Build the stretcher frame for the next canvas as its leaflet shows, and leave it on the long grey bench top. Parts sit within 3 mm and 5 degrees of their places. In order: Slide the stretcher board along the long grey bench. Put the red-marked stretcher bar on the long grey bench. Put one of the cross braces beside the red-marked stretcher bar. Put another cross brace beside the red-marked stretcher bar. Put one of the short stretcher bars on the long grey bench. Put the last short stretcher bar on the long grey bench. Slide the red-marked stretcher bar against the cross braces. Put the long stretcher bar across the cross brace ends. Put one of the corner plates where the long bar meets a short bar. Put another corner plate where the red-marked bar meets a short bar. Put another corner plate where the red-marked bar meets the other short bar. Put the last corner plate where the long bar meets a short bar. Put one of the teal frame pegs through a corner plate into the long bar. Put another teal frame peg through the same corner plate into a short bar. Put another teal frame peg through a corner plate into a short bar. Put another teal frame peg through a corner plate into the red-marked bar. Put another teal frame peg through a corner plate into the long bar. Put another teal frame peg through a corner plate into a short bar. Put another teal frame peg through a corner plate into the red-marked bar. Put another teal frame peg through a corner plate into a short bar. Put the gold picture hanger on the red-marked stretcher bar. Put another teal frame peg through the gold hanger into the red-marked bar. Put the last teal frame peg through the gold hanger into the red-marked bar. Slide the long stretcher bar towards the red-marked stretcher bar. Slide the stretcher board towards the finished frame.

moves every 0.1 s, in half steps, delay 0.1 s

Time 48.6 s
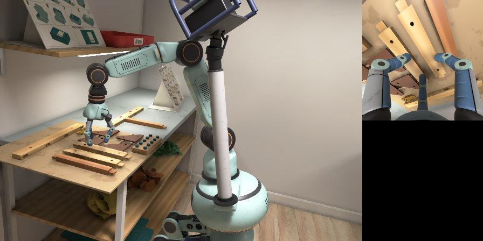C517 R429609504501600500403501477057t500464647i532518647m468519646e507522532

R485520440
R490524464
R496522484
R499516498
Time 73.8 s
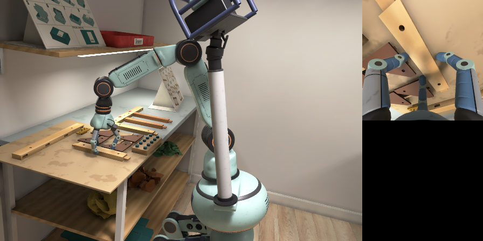C517 R433622519500600500402500479065t500459647i535520647m465520647e508521536

hold
hold
hold
R500502504t500498500i502501500m498501500
R500506509
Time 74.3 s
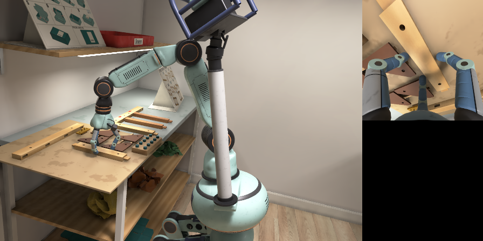C517 R433623520500600500402500479066t500459647i535520647m465520647e508521536

R501512506
R501514502
hold
hold
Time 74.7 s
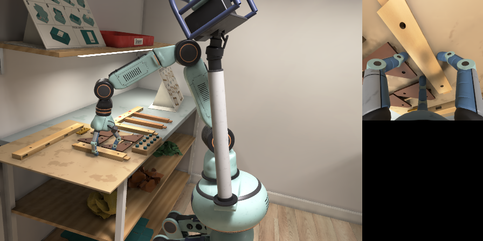C517 R433625521500600500402500479069t500457646i537521647m463521647e507521536

hold
Rt500512500i489494500m510494500
hold
Rt500511500i493496500m510494500
Rt500499499i498499498m501500499
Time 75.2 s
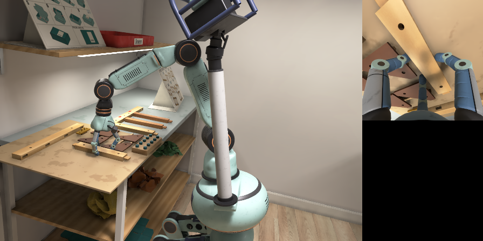C517 R433625521500600500402500479054t500466647i531518647m470517647e507521536

Rt500499498i495496497m502500498
Rm501501499
R500488500t500507499i490494498m506499499
R500466500
